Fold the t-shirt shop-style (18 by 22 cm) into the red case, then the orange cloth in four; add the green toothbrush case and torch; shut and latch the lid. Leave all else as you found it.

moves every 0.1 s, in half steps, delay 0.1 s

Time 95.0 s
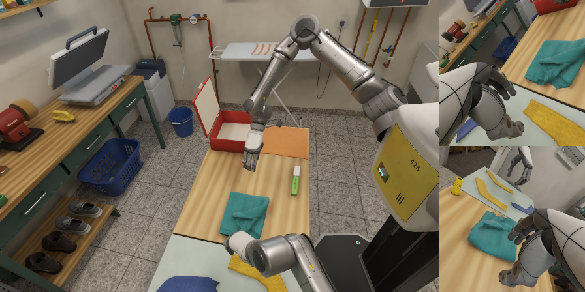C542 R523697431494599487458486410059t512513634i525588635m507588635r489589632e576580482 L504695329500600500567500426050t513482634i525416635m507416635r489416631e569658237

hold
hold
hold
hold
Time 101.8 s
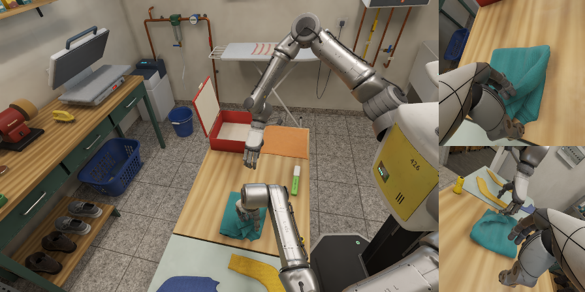C542 R524697433494599488458486410059t512513634i525588635m507588635r489589632e577580484 L513715369514595471540468414052t513484634i525416635m507415635r489415631e544663278

L481500507513506506500t500500501i500501500m499500500
L484504508514508508500t500494500i500504500m500502500
L486510511517508508500t500498500i500501500m500501500
L488518510519508507500t500495499i500503500m500502500
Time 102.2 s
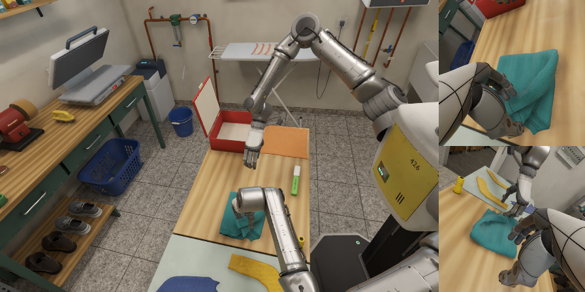C542 R524697433494599488458486410059t512513634i525588635m507588635r489589632e578580484 L509715371508598480537478410047t513481634i525418635m506417635r489418631e546666277

L493522507516506506500t500501500i500499500
L497524502512506504500
L500524500507504503500i500498500
L502526499
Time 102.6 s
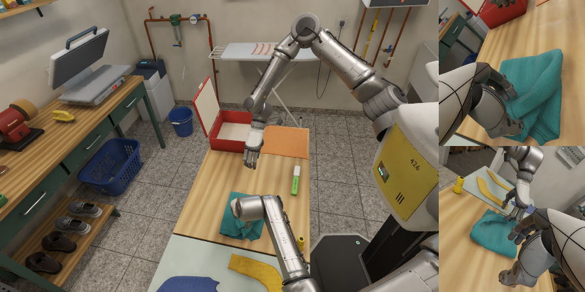C542 R524697433494599488458486410059t512513634i525588635m507588635r489589632e578580484 L506719374504599489533489406043t514479634i525420635m506419635r489418631e548671275

L502522499
L502514499
L502506499
L503502498
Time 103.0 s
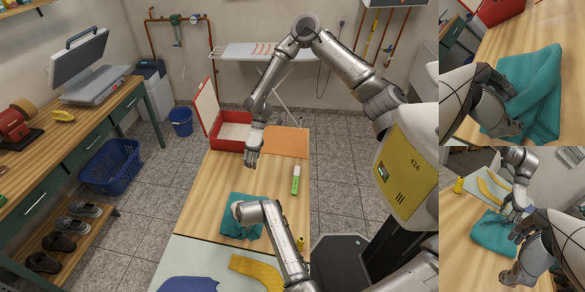C542 R524697433494599488458486410059t512513634i525588635m507588635r489589632e578580484 L506724374503600491532491406044t514480634i525418635m506419635r489418631e550674275

hold
hold
Lt500498500i500501500m500501500r500501500
Lt501495500i500504500m500505500r500505500
hold
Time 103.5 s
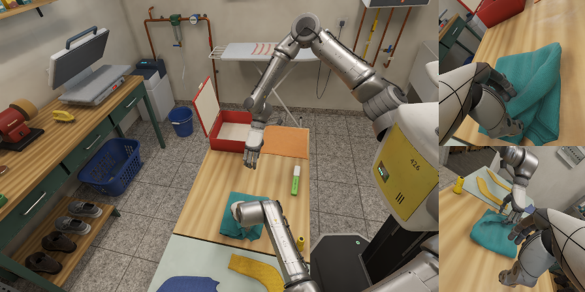C542 R524697433494599488458486410059t512513634i525588635m507588635r489589632e577580484 L506725374503600491532491406043t514479634i525419635m506419635r489418631e550674275

Lt501496500i500504500m500505500r500505500
Lt501496500i500504500m500505500r500505500
Li500504500m500505500r500505500
Lt501497500i500504500m500505500r500505500
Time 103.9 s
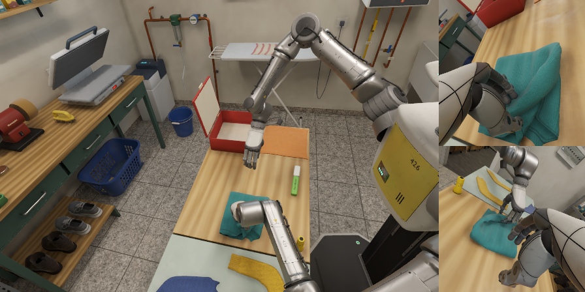C542 R524697433494599488458486410059t512513634i525588635m507588635r489589632e577580484 L506725374503600491532491406031t515473634i525425635m506426635r489425631e550674275

Lt501497500i500504500m500505500r500505500
Lt501496500i500504500m500505500r500505500
Li500504500m500505500r500505500
Lt501496500i500504500m500505500r500505500
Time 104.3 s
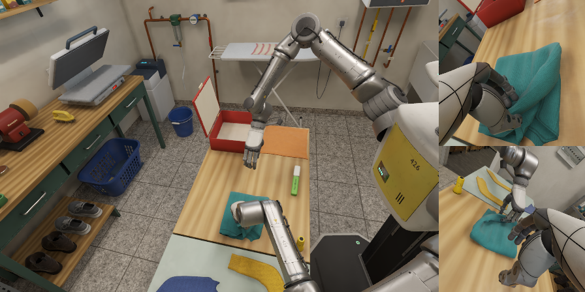C542 R524697433494599488458486410059t512513634i525588635m507588635r489589632e577580484 L506725374503600491532491406021t515469634i525430635m506433635r489432631e550674275

Li500504500m500505500r500505500
Lt501496500i500504500m500504500r500505500
Lt501496500i500504500
Li500505500
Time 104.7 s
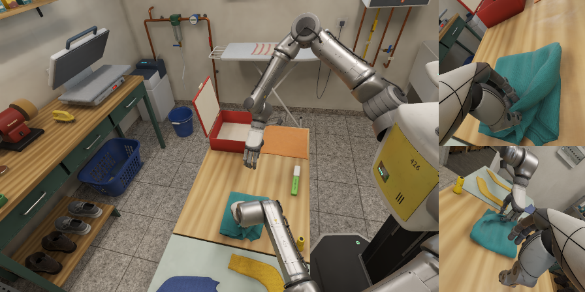C542 R524697433494599488458486410059t512513634i525588635m507588635r489589632e577580484 L506725374503600491532491406012t516465634i525435635m506438635r489438631e550674275

Lt501496500i500504500
Lt500501500i500501500
Lt500496499i500502499m500502499r500504500
Lt501492498i499504499m500504499r500505500
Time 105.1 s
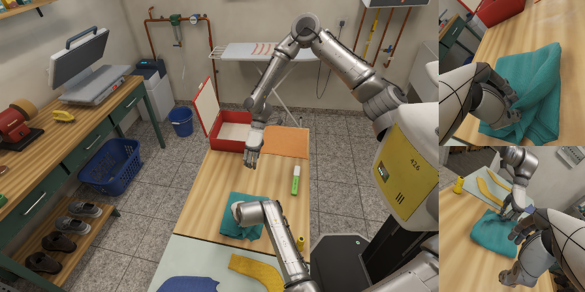C542 R524697433494599488458486410059t512513634i525588635m507588635r489589632e577580484 L506725374503600491532491406007t516463634i525438635m506439635r489439631e550674275

Lt501489497i499505498m500504499
Lt500491497
L502500499t500493498i500504499m500503499r500502500
Lt500493498
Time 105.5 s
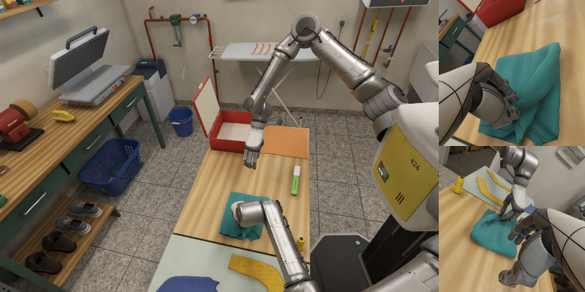C542 R524697433494599488458486410059t512513634i525588635m507588635r489589632e577580484 L506725374503600491532491406000t517457633i524441634m506441635r489444631e550674275

Lt500493498
Lt500493498m500503499
Lt500494498r500501500
Lt500496499i499503499
Lt500498499i499502499m500502499
Lt500499500i500501500m500502500
Lt500499500m500501500
Lt500499500
Lt500499500
Lm500501500r500501500
Lt499500500
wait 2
L504494495503496501500t500496499i499502499m500502499
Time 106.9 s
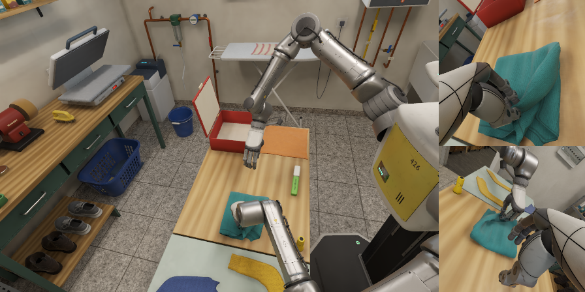C542 R524697433494599488458486410059t512513634i525588635m507588635r489589632e577580484 L506725374503600491532491406001t517459634i525441635m507443636r489447631e550674275

L506490491507490503500t501491497i499504498m500503498
L510486486509484504500t501489496i499505498m500504498
L512484485510480505500t501490496
L515486486511478507500t501490497
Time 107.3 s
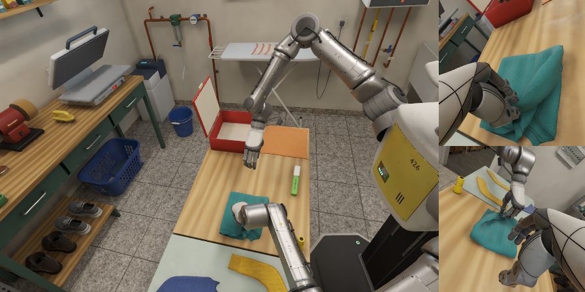C542 R524697433494599487458486410059t512513634i525588635m507588635r489589632e577580484 L507723372502600496540496409000t517458634i525441635m507443635r489447631e552676272

L515490486511478507500t501490497
L515494486510476505500t501490497
L515498486509476506500t501491497
L516500485509476506500t501491497
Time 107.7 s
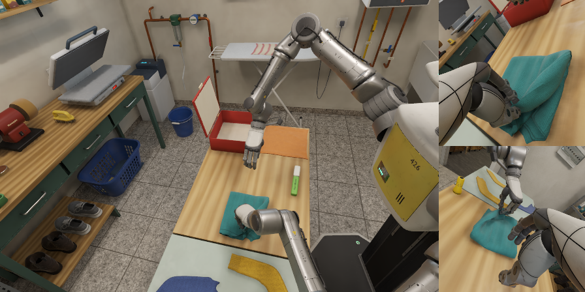C542 R524697433494599487458486410059t512513634i525588635m507588635r489589632e578580484 L510721370497600504556505417000t517458634i525441635m507443635r489447631e559683267

L518500487507476507500t501491497
L518500487507476507500t501491497
L519500488506476506500t501491497
L519500488506478506500t501491497
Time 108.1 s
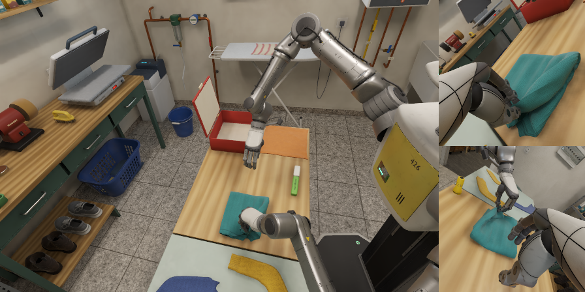C542 R524697433494599488458486410059t512513634i525588635m507588635r489589632e577580484 L513722367491599509569513429000t517458634i525441635m507443635r489447631e567691265

L517500489507476507500t501491497
L517502489505476508500t501491497
L518506491505476508500t501491497
L519508493505476508500t501491497
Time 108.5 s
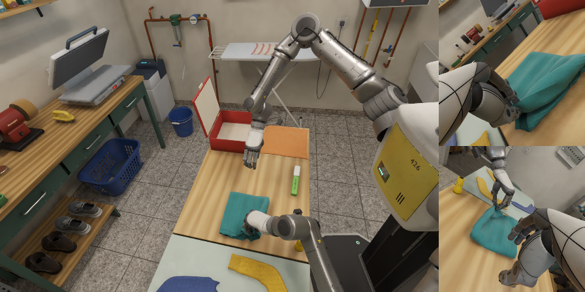C542 R524697433494599488458486410059t512513634i525588635m507588635r489589632e577580484 L516722365484598511579519442000t517458634i525441635m507443635r489447631e575700265

L517510494503476508500t501491497
L517512494503476508500t501491497e531534519
L516514495504478510500t501491497
L513512494503482508500t501491497
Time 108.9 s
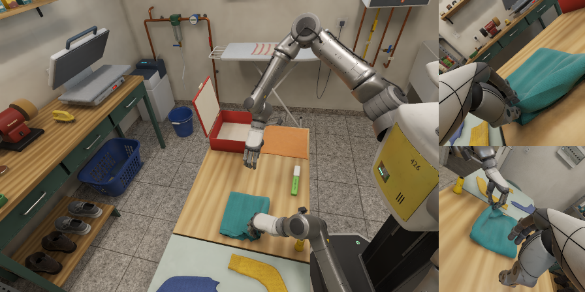C542 R524697433494599488458486410059t512513634i525588635m507588635r489589632e577580484 L519724364477597511587526458000t517458634i525441635m507443635r489447631e583708269

L511510495502486503500t501491497
L506506498501492502500t501491497
Lt501491497
L502498499t501491497
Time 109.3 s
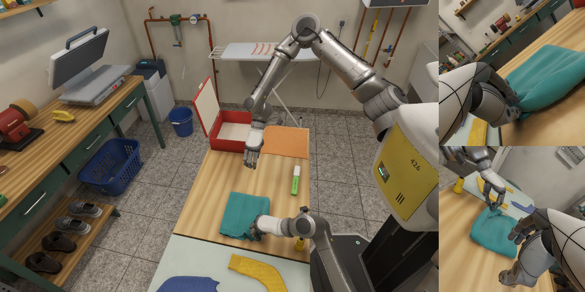C542 R524697433494599488458486410059t512513634i525588635m507588635r489589632e577580484 L520726364473596510590529466000t517458634i525441635m507443635r489447631e588713272

Lt501491497
Lt501491497
Lt501491497
L505502497501498502500t501491497
L510504496501496502500t501491497
L514506496501496502500t501491497
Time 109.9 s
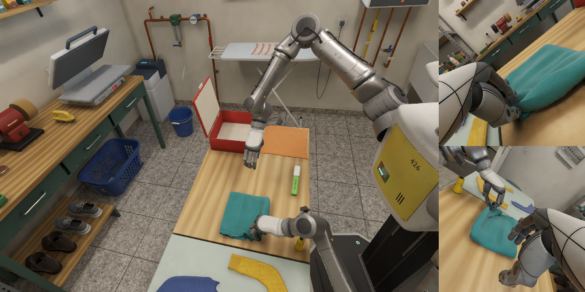C542 R524697433494599488458486410059t512513634i525588635m507588635r489589632e577580484 L521726363472596510590529467000t517458634i525441635m507443635r489447631e588713272

L512504497500496504500t501491497
L508504497t501491497
Lt501491497
Lt501491497
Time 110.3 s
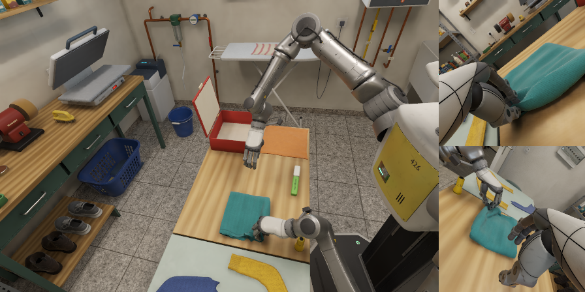C542 R524697433494599488458486410059t512513634i525588635m507588635r489589632e577580484 L522727363470595510590531469000t517458634i525441635m507443635r489447631e591715272

Lt501491497
Lt501491497
Lt501491497
L503498498501500497500t500493498i499504499m499502499r500498500
L505496497500500496500t499502499i500495500m499494500r500490501
L505496497498500497500t497514500i500485500m500483500r500483501
L505496497498500497500t497519501i500481501m500485500r500481500
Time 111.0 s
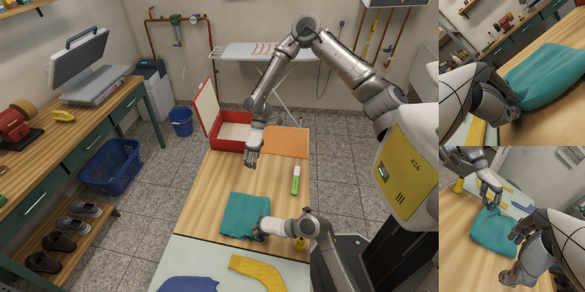C542 R524697433494599488458486410059t512513634i525588635m507588635r489589632e577580484 L523727363472596510590530469001t517458633i524441635m506441635r489444631e591715272

L506496498498500494500t497516501m500486500
L506494498498500494500i500493500r500490499
L506494498498500494500r500494500
L506496498498500494500
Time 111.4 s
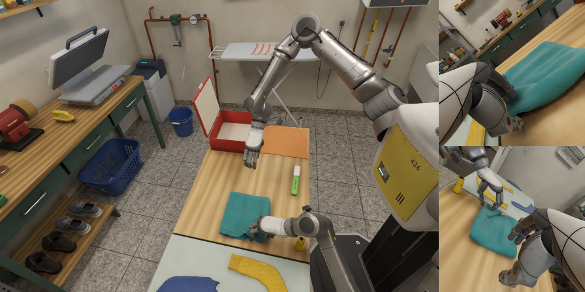C542 R524697433494599488458486410059t512513634i525588635m507588635r489589632e577580484 L524727363475597508591526468037t514476634i524422636m506423635r489424631e590714273

L506496498497500495500m500499500
L506494498497500495500
hold
hold
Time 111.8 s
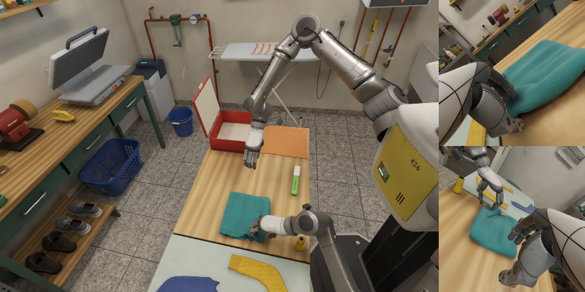C542 R524697433494599488458486410059t512513634i525588635m507588635r489589632e577580484 L525726363480598507592521468039t514477634i525421635m506421635r489421631e588714274

hold
L501482497498502494500
L501462497496504490500
L496444498495508484500e442464509
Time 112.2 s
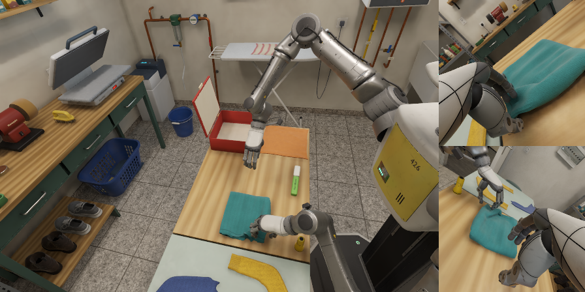C542 R524697433494599488458486410059t512513634i525588635m507588635r489589632e577580484 L525725362482598506593519467039t514477634i525421635m506421635r489421631e587713274

L493434497493512481500
L490430488492520484500
L485436476494528487500
L477442463495532492500
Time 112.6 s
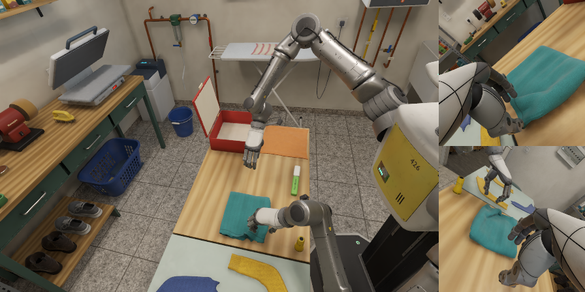C542 R524697433494599488458486410059t512513634i525588635m507588635r489589632e577580484 L524713361493600502591507458039t514477634i525421635m506421635r489421631e575705275

L470448453496534493500
L469456447498534494500
L469466444500534496500
L469474439500534500500
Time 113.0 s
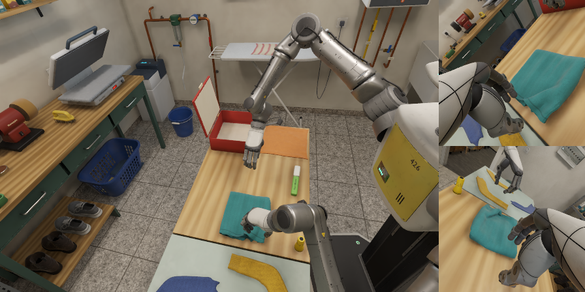C542 R524697433494599488458486410059t512513634i525588635m507588635r489589632e577580484 L518702352499600500578500437039t514477634i525421635m506421635r489421631e568692264

L468478438500532500500
L473486446502526499500
L480492461502520499500
L489496479
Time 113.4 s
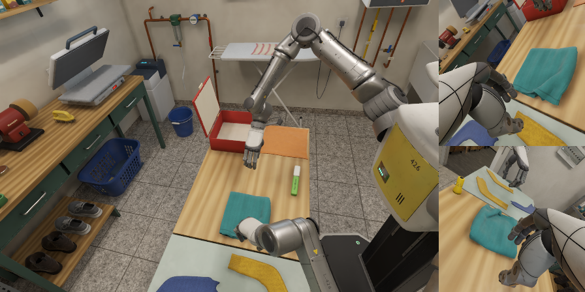C542 R524697433494599488458486410059t512513634i525588635m507588635r489589632e578580484 L511698340500600500561500421040t514477634i525421635m506421635r489421631e569683252

hold
L502500499500500500500
hold
hold
hold
